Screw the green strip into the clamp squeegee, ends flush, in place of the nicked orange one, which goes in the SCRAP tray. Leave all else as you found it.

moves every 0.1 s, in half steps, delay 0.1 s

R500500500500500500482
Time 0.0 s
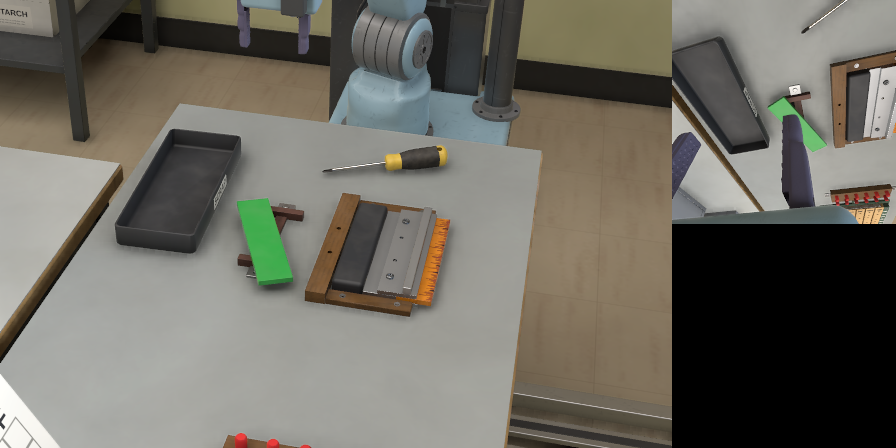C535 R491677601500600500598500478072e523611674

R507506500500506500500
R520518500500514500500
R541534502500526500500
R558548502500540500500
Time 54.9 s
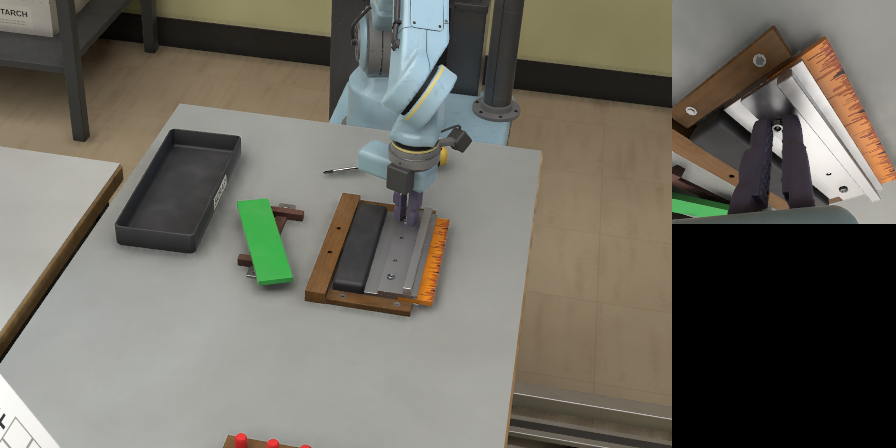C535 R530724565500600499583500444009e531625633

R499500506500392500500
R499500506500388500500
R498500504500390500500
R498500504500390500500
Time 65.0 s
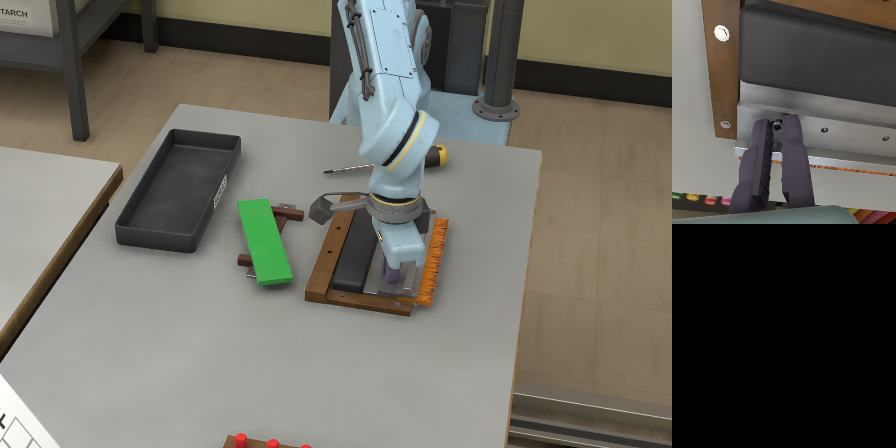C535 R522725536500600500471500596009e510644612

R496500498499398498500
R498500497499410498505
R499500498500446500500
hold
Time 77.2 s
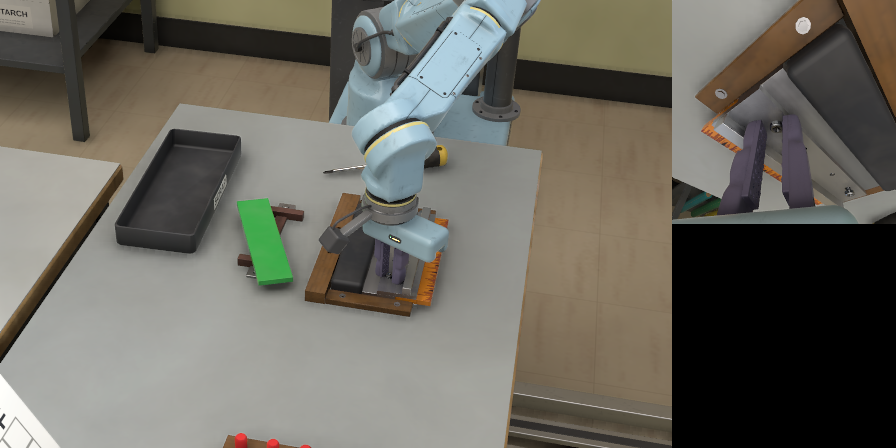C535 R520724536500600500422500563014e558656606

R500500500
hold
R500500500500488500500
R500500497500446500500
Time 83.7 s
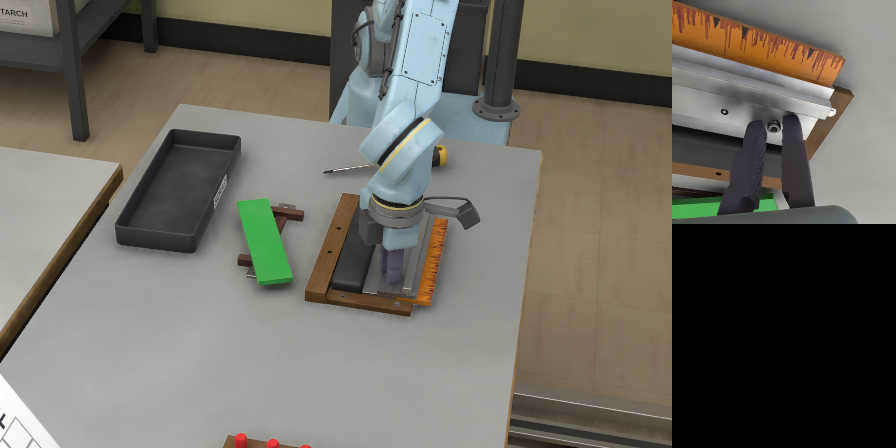C535 R522724533500600499519499402014e536645609

R494502502500612500500
R494502505500616500500
R495500506500614500500
R495500504500614500500
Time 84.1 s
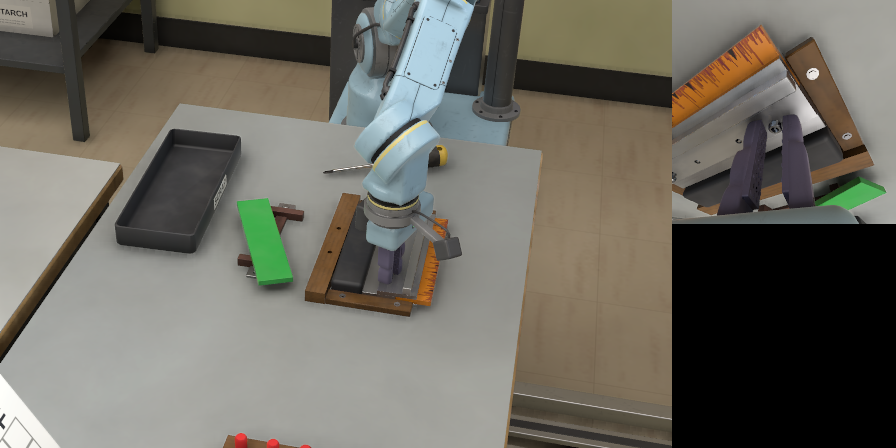C535 R521724533499600500438499422014e543648608

R496500505500612500500
R498500507500612500500
R500500507499612498500
R503500508500616500500
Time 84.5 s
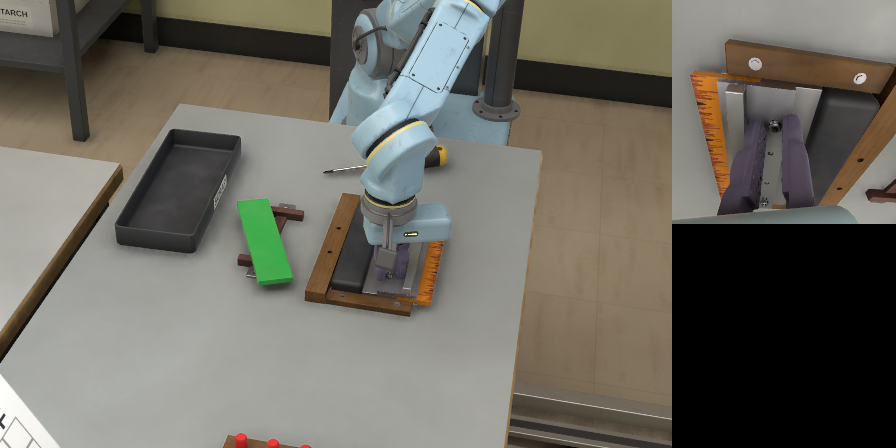C535 R520724535499600500400499496014e551651607

R502502506500604500500
R504502502500560500500
R502500499500520500494
R502500499
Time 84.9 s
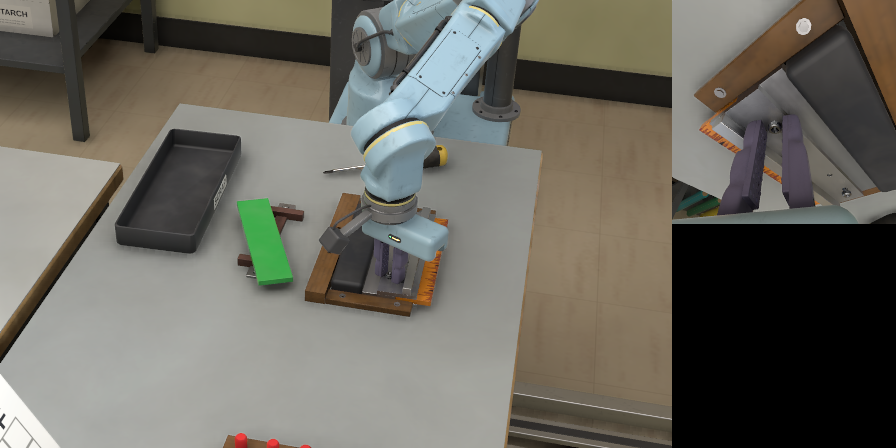C535 R520724536500600500421500562014e558656606

hold
hold
R500500500500488500500
R500500497500448500500
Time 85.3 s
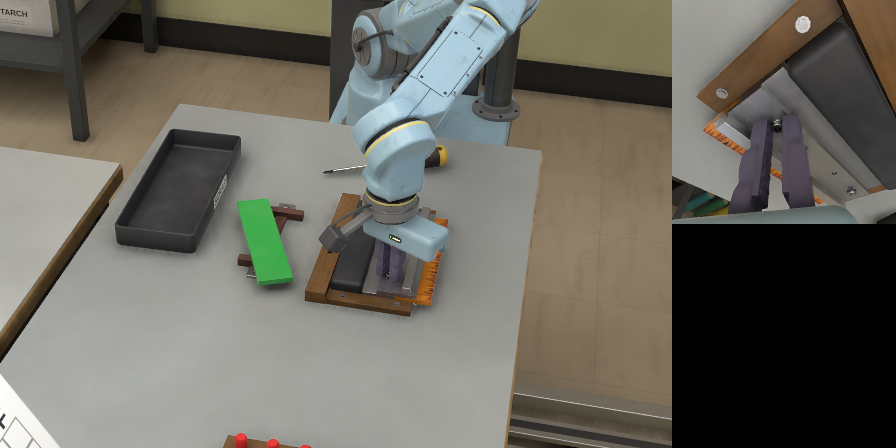C535 R520724536500600500422500563009e558656606

R499500496500406500500
R499500496500388500500
R499500496500384500500
R501500494500384500500
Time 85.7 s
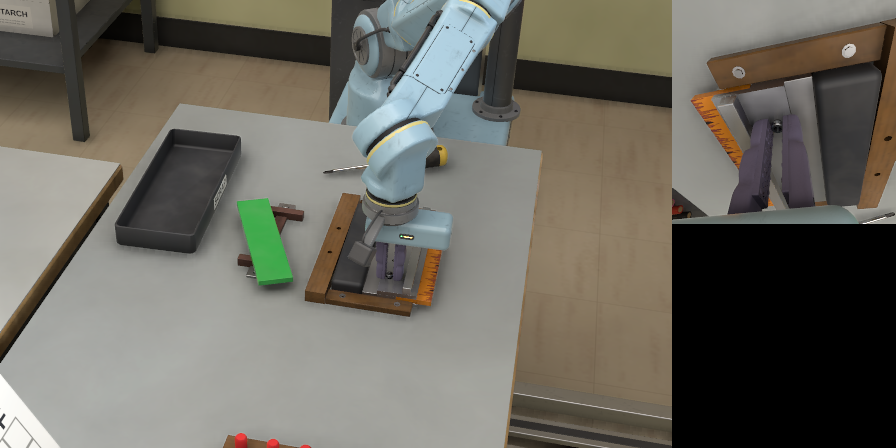C535 R520724535499600500400499509009e552652607

R502500496500386500500
R502500496500386500500
R503500498500388500500
R503500498500386500500
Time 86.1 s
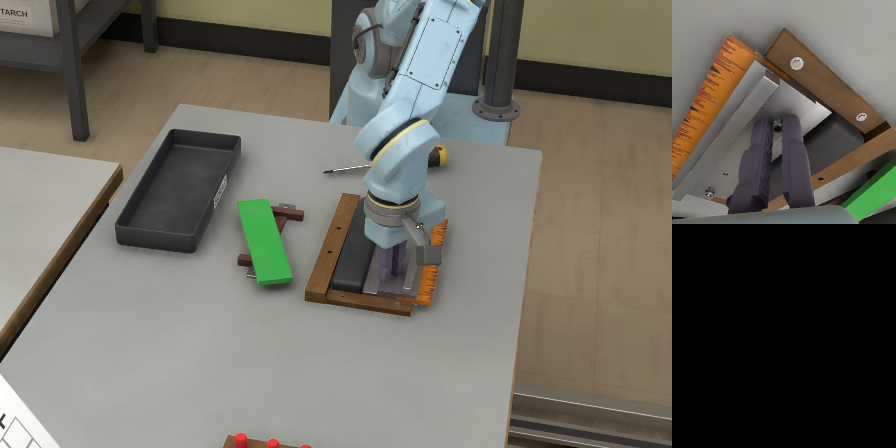C535 R521724534499600500438499422009e542647609

R504500499500386500500
R504500499500388500500
R503500500500386500500
R504500502500386500500
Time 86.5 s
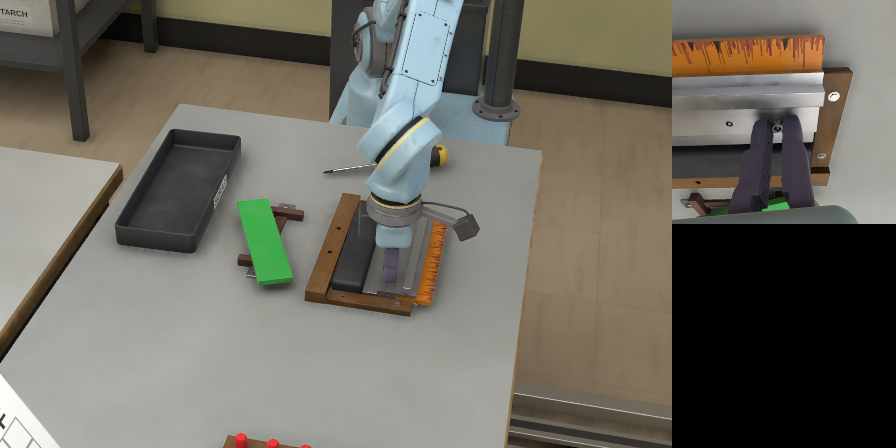C535 R522724534500600499509499400009e536645610

R504500502500384500500
R502500503501386502500
R502500503501386502500
R501500504500386500500
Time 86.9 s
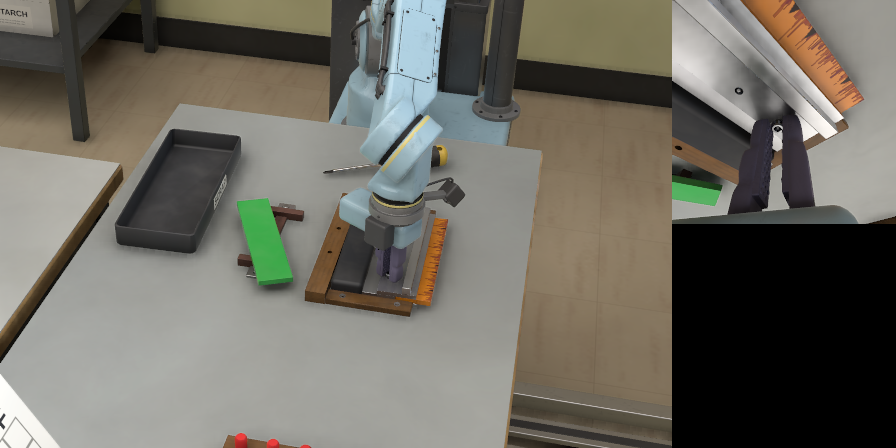C535 R523724534500600500581500442009e529643611

R501500504500388500500
R501500504500390500500
R499500506500392500500
R498500504500390500500
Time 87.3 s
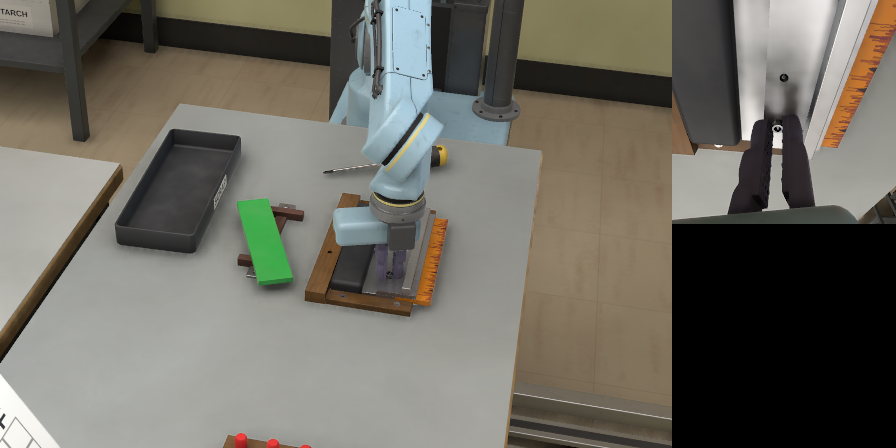C535 R523724535500600500597500523009e523643611

R497500502500390500500
R497500502500392500500
R497500502500392500500
R496500501500390500500
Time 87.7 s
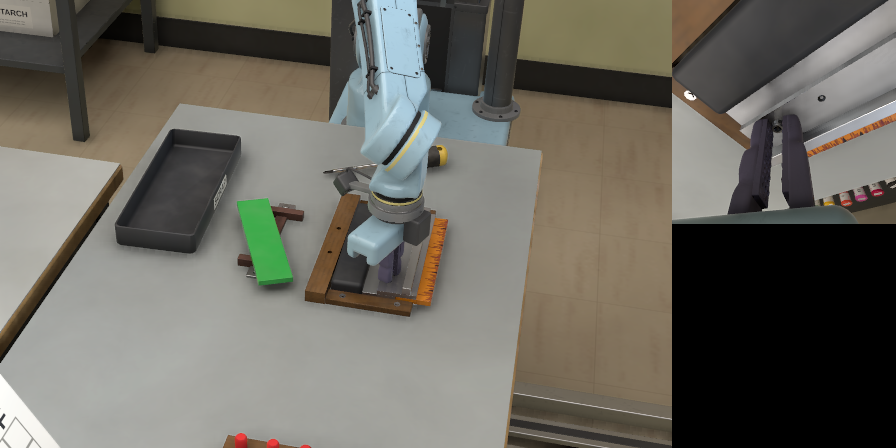C535 R522724536500600500549500587009e516643612

R496500501500390500500
R494500499500392500500
R494500499502394499500
R496500498502396499500
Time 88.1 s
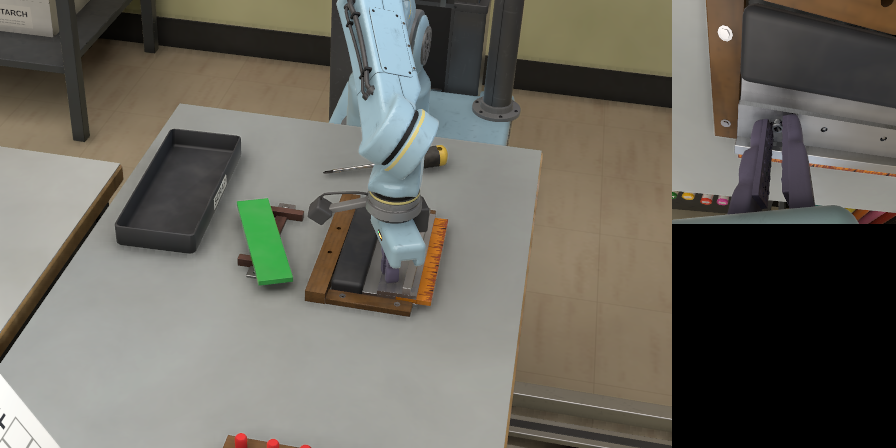C535 R522724536500600500469500595009e510644612

R498500497500396500500
R498500497500412500505
R499500498500452500500
hold
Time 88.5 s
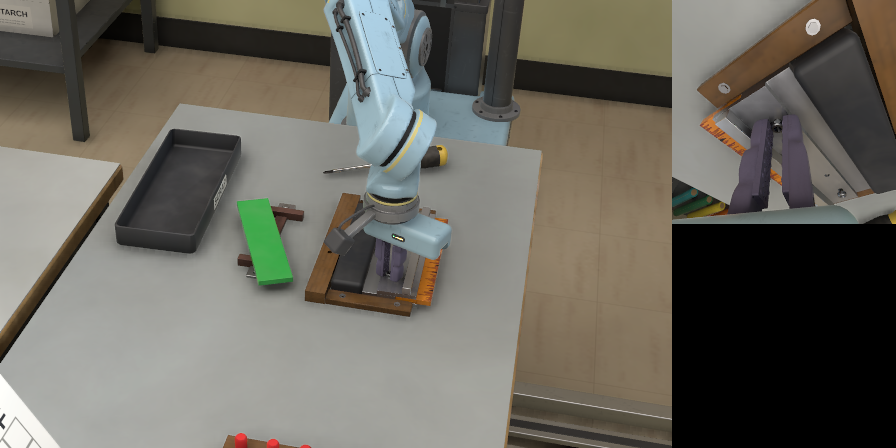C535 R521724535500600500413500549010e505647611

hold
hold
R498500501
R497500502
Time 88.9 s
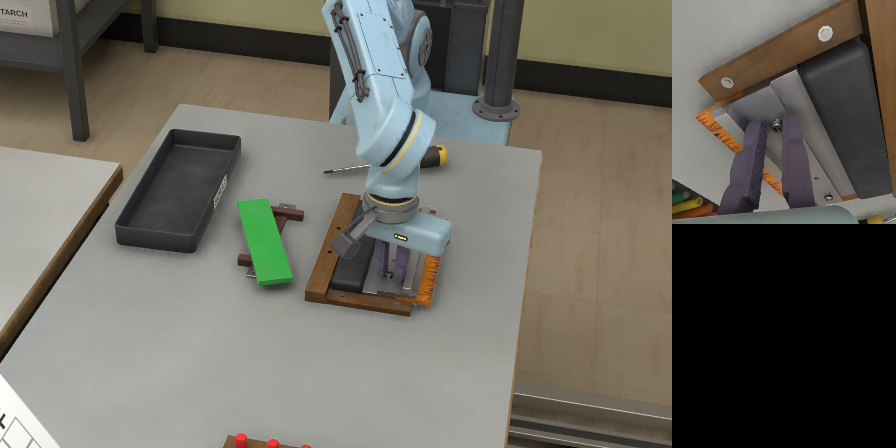C535 R521724535500600500410500544014e505647611

hold
hold
R501500502499542498500
R502500503499586498500
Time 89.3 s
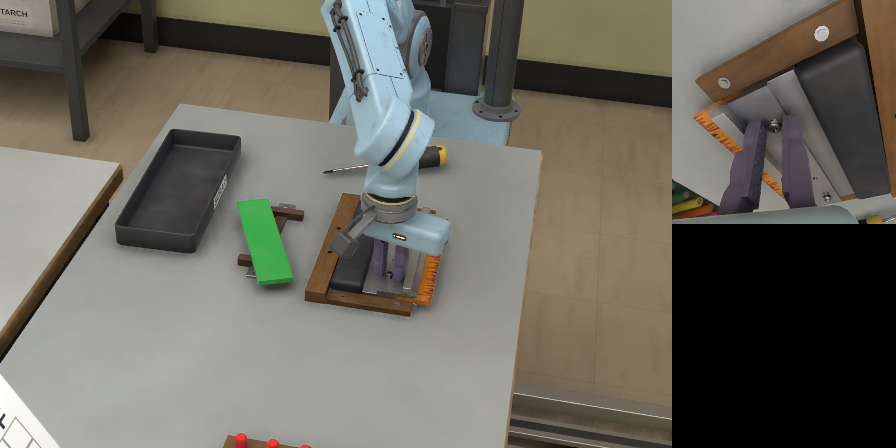C535 R520724536500600500412500548015e504647612

R505500504500602500500
R507500502500604500500
R507500502500606500500
R507500502500608500500
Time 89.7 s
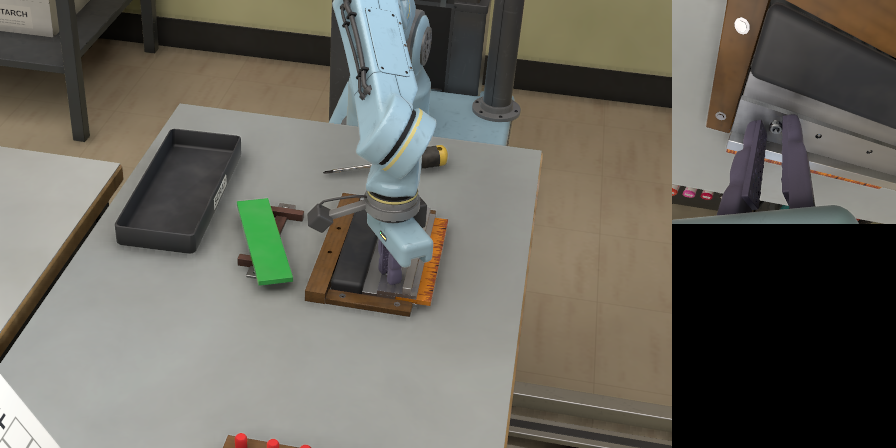C535 R521724536501600500469500595015e509644612

R507500500500610500500
R507500500500610500500
R506500498500608500500
R505500496500608500500
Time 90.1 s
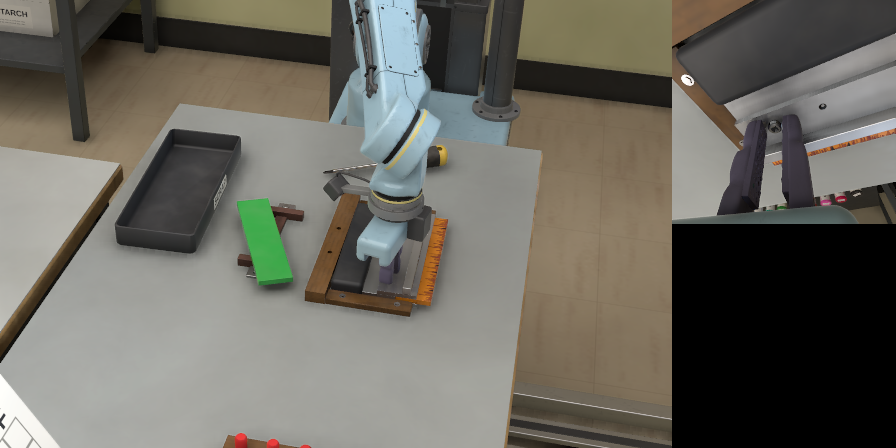C535 R523724536501600500549500587015e516643612

R504500495500610500500
R502500493500608500500
R502500493500608500500
R502500493500608500500
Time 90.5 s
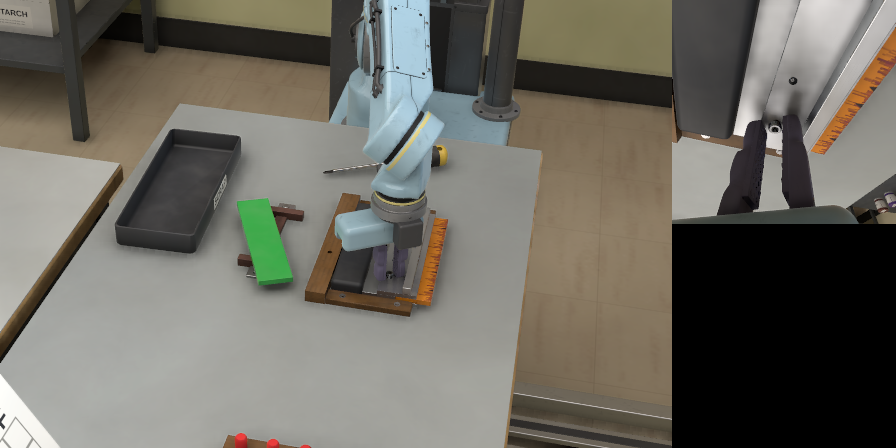C535 R523724535500600500597500523015e522642612

R500500493500608500500
R497500492500610500500
R496500495500610500500
R495500496500608500500
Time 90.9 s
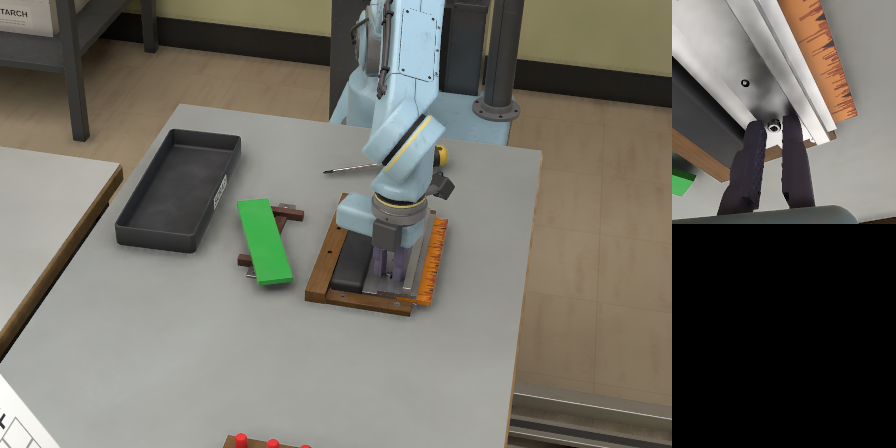C535 R523724534500600499583500444015e529643611

R495500496502608499500
R495502496502606499500
R497500500500570500500
R498500504500528500494
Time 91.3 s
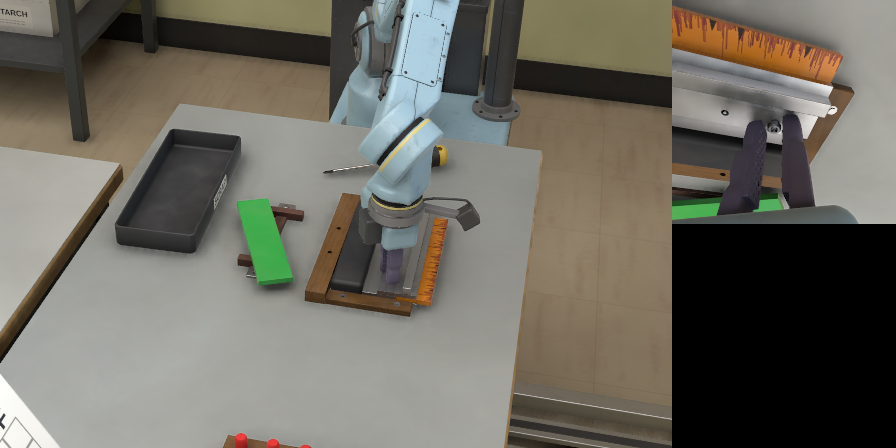C535 R522724533500600500519500402015e535645609

hold
hold
hold
R500500500500496500500
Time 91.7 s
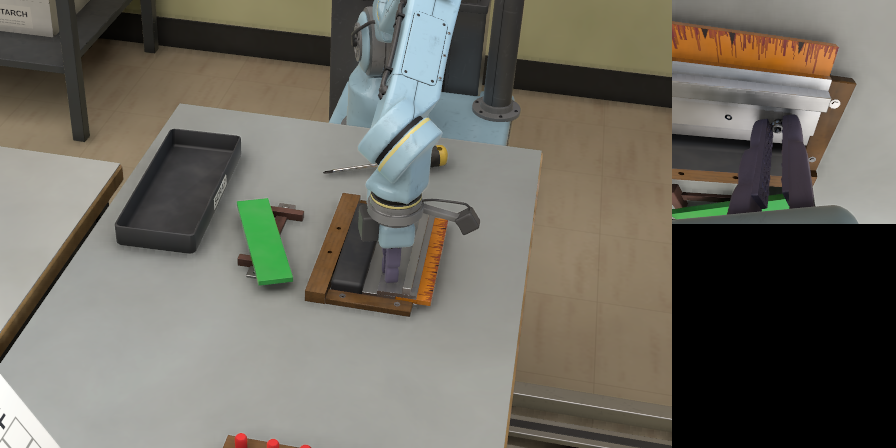C535 R522724534500600500514500401010e536645609

R500500500500462500500
R501500502500420500500
R502500503500396500500
R502500503500392500500
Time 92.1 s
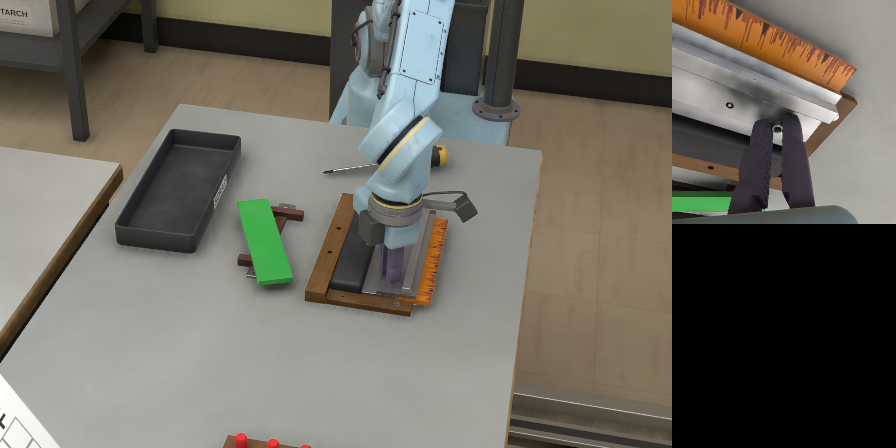C535 R522724534500600500551500414010e534644610

R502500503500392500500
R502500503500394500500
R502500503500390500500
R501500504500392500500
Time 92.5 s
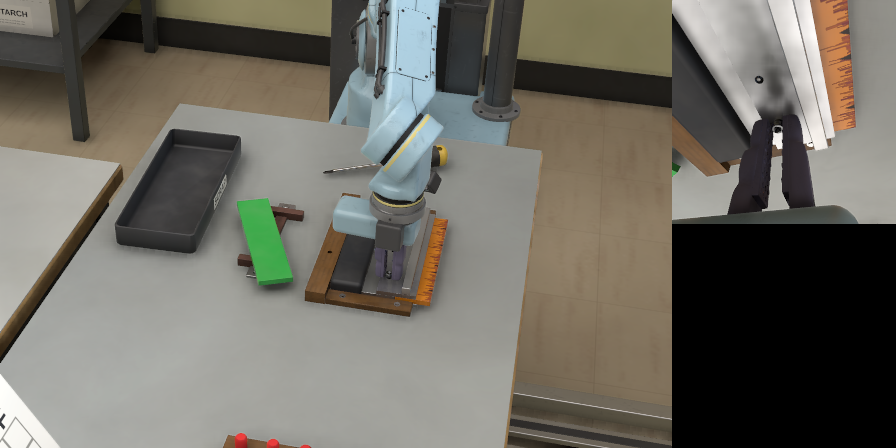C535 R523724535500600500598500479009e527643611

R499500506500390500500
R498500504499392498500
R498500504499392498500
R497500502500394500500
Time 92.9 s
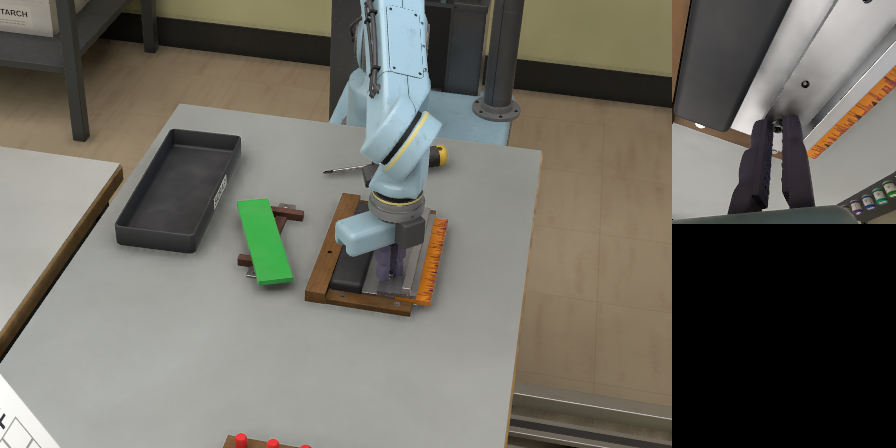C535 R523724536501600500581499558009e520643612

R497500502498394501500
R497500502500392500500
R496500501500390500500
R496502498500392500500
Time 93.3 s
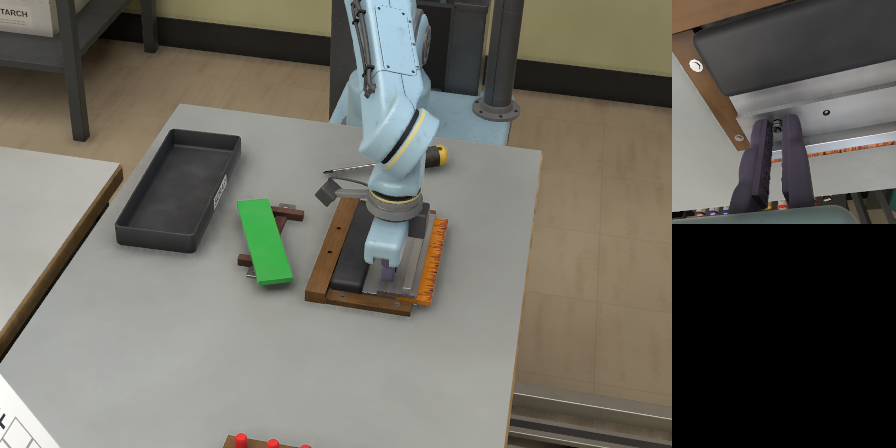C535 R522724536500600500513500599010e514643612

R496500501500394500500
R496500498500396500500
R496500498500396500500
R498500497500398500505
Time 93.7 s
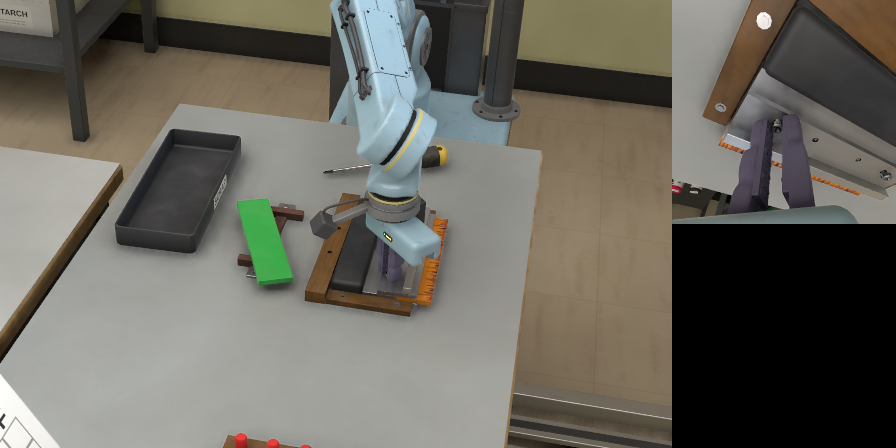C535 R521724536500600500431500572010e507646612

R498500497500424500500
R499500498502466499500
R498500501
R497500502500500500500
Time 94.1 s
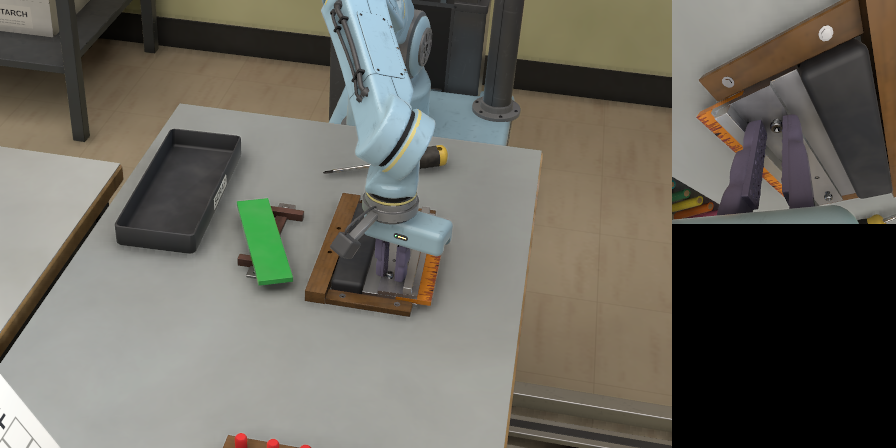C535 R521724535501600501410500544015e504647611

R497500502
hold
hold
R500498500
R500482500500504500500
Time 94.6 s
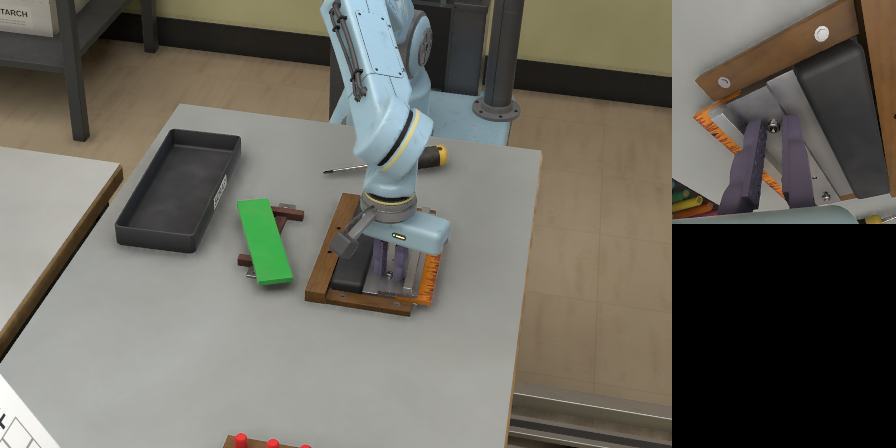C535 R520724536500600500410500544015e504647612

R502468503500514500512
R509472509500546500500
R514488512500578500500
R518498514500592500500
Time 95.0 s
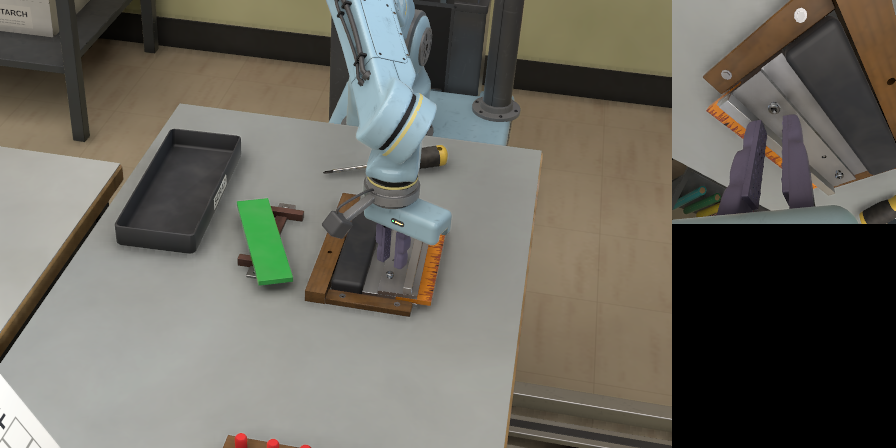C535 R522719537501600500424500564015e506644614

R518500514500598500500e520484510
R518502514500598500500
R516502515500598500500
R519500516500600500500
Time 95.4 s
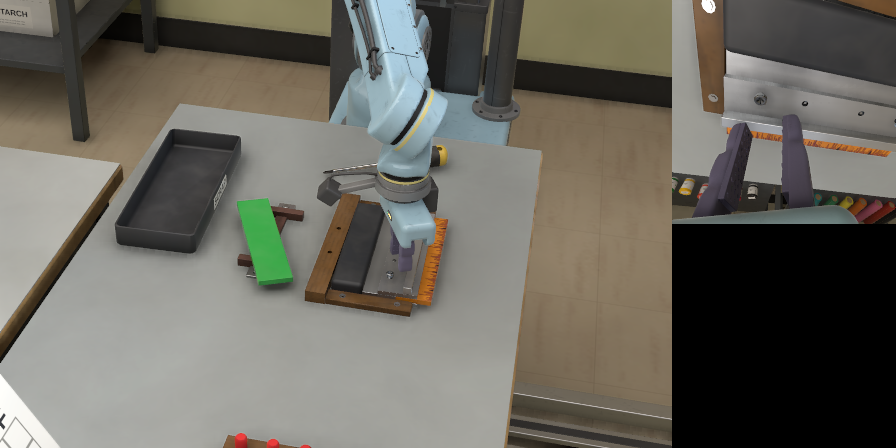C535 R525719540501600500486500599027e511640616

R518500514500602500500
R516502515500602500500
R517502517500602500500
R519502516500602500500
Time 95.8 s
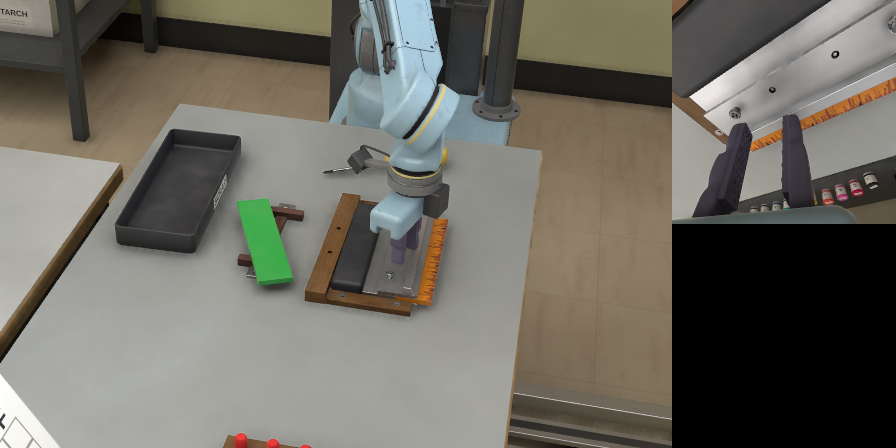C535 R529719543501600500560500580027e518637618

R518502514500602500500
R516500515500600500500
R516500515500598500500
R514502512500582500500
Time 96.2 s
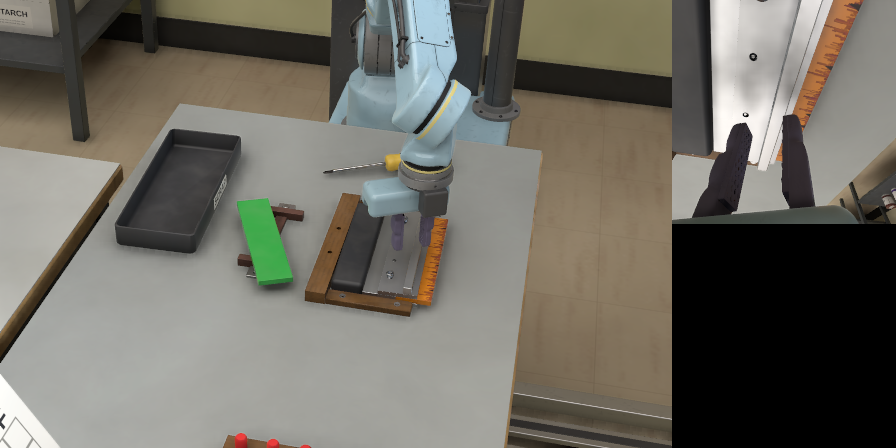C535 R533720547500600499599500517027e526634621

R511502509503558500500
R506502505503532500500
R503500500500512500500
hold
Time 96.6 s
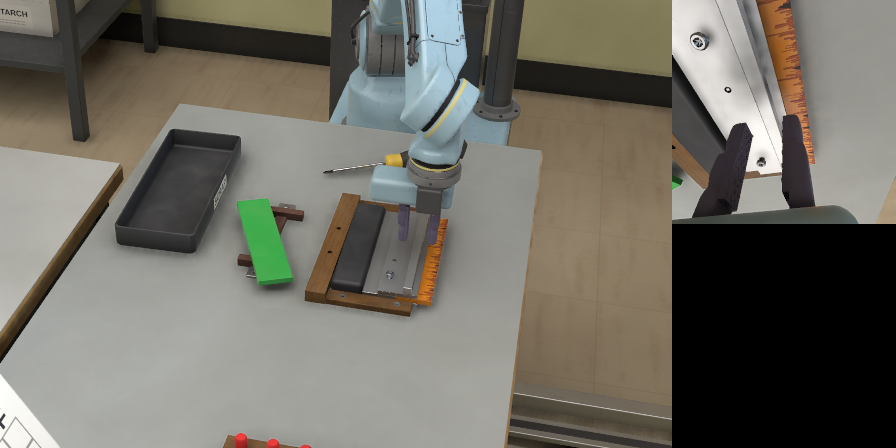C535 R535720549500600500598500479027e530633622

hold
R498512501500498500500
R496524501
R493524500
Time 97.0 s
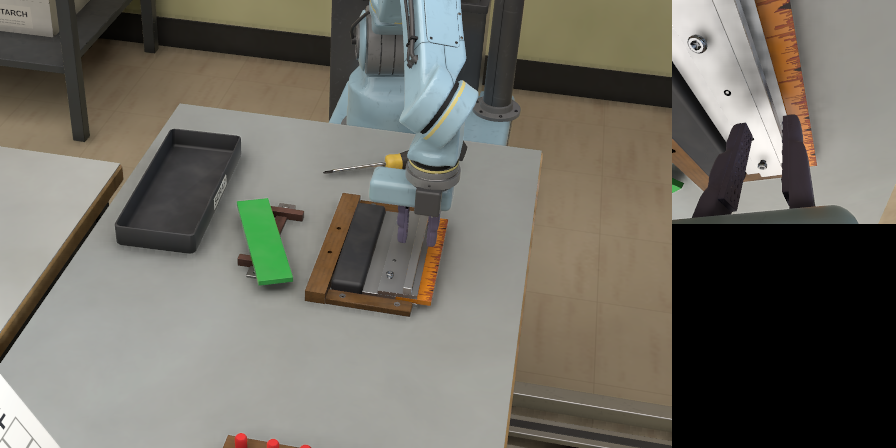C535 R534722549500600500598500479027e530633622

R491516501
R494508502
hold
hold
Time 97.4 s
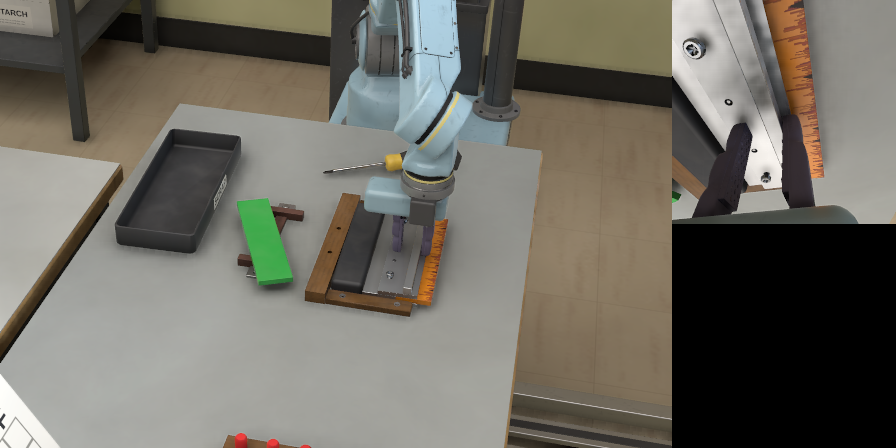C535 R533725549500600500598500480027e530634621

R500498500500500500473
hold
R500500500
hold
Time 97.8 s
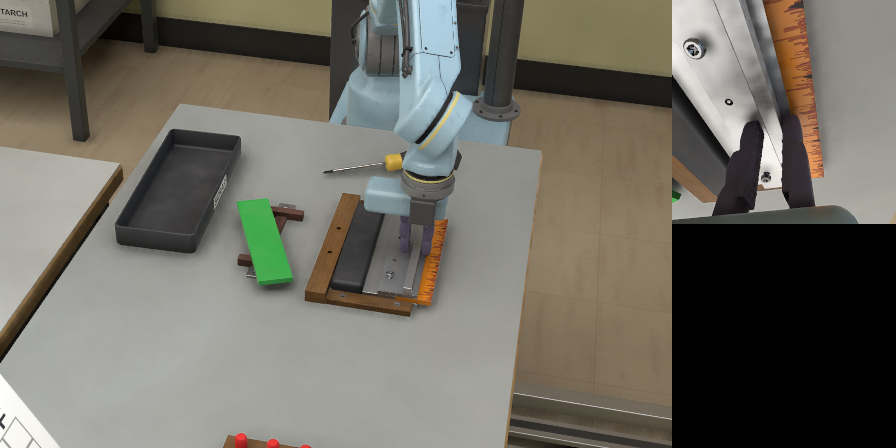C535 R533725549500600500598500480011e530634621

hold
hold
R500500500
R500496500
R500492500
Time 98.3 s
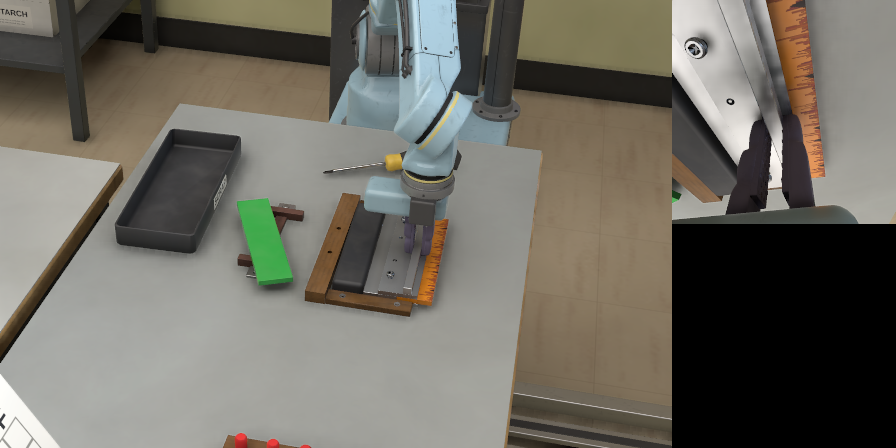C535 R533725549500600500598500480010e530634621

R500488500
R500490500
R500494500
hold
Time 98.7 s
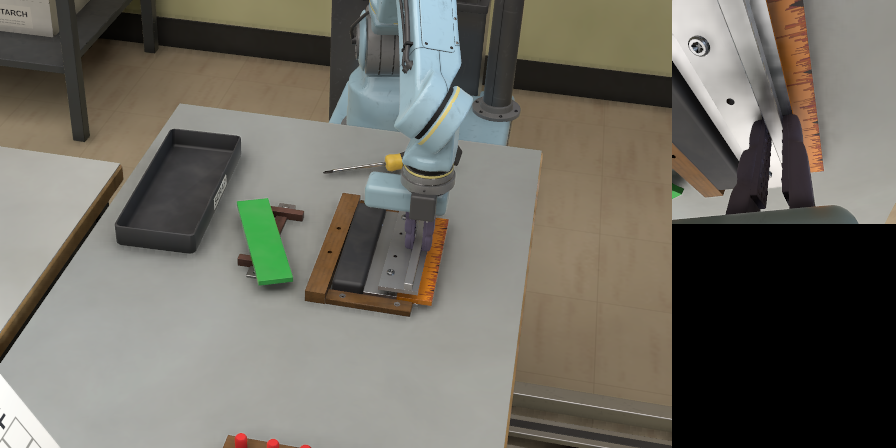C535 R533723549500600500598500480010e530633621

hold
hold
R498484501
R493468500
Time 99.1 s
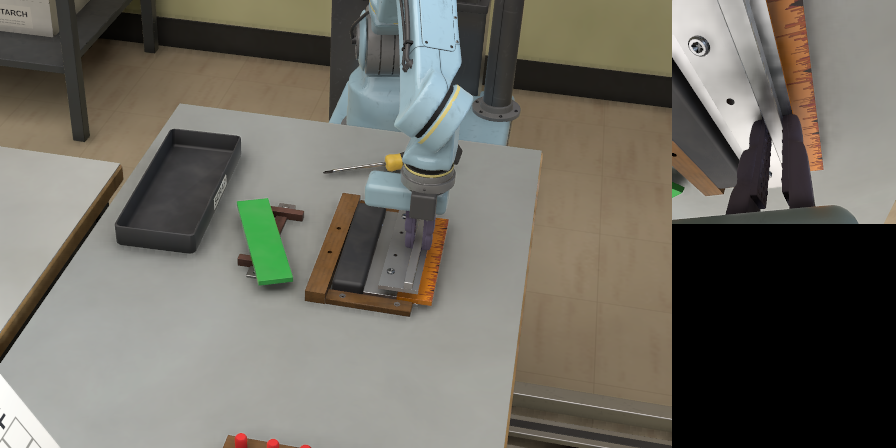C535 R533721549500600500598500480010e530633622

R468470506
R438482513
R421492518
R420500516
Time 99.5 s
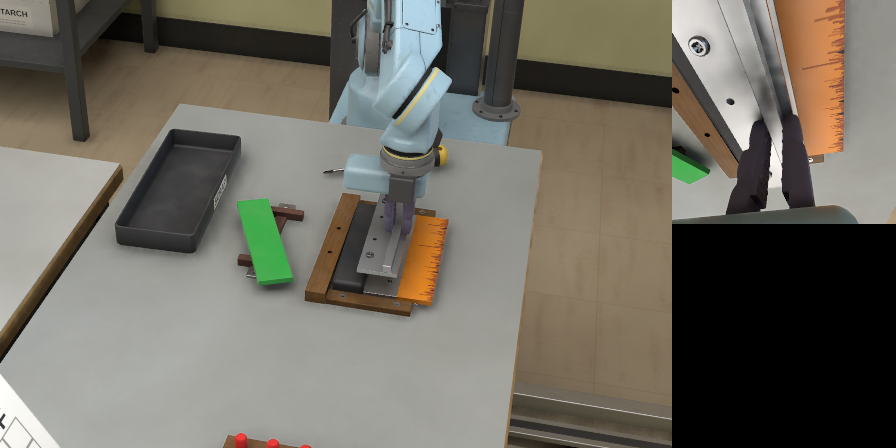C535 R524717551500600500598500480010e527631625

R445516510
R475526506
R494524502
R498516501500500500514
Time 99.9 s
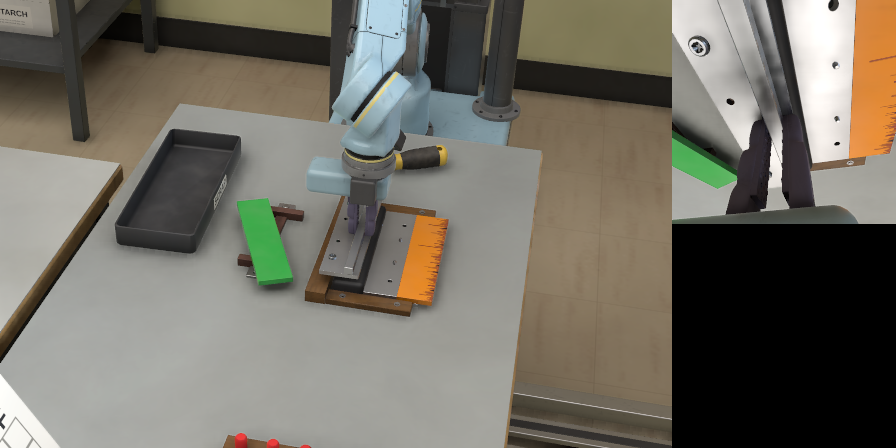C535 R514721553500600500598500480010e521631625

R500508500
hold
hold
hold
